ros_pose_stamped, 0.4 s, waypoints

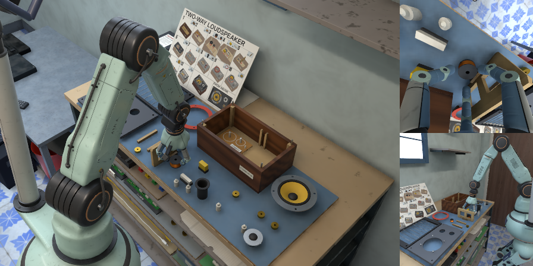R 377 126 56, 8 11 -99, 0 99 11, 50, tips 0 -33 147, 29 16 147, -29 17 147. Base. Camera -233 -644 1115, 49 52 -70, 73 -68 0
pose: {position: {x: 0.3775, y: 0.1265, z: 0.0561}, orientation: {x: 0.002, y: 0.998, z: 0.058, w: 0.040}}
gripper: {position: 0.0505}
thumb: {thumb_x: 0.0000, thumb_y: -0.0332, thumb_z: 0.1468}
index: {index_x: 0.0288, index_y: 0.0164, index_z: 0.1465}
middle: {middle_x: -0.0289, middle_y: 0.0168, middle_z: 0.1466}
base: {forward: 0.0000, left: 0.0000, turn_left: 0.000}

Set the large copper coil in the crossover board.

pose: {position: {x: 0.3800, y: 0.1311, z: 0.0297}, orientation: {x: 0.002, y: 0.998, z: 0.059, w: 0.032}}
gripper: {position: 0.0509}
thumb: {thumb_x: 0.0000, thumb_y: -0.0335, thumb_z: 0.1468}
index: {index_x: 0.0295, index_y: 0.0169, index_z: 0.1467}
middle: {middle_x: -0.0287, middle_y: 0.0172, middle_z: 0.1465}
base: {forward: 0.0001, left: 0.0000, turn_left: 0.000}
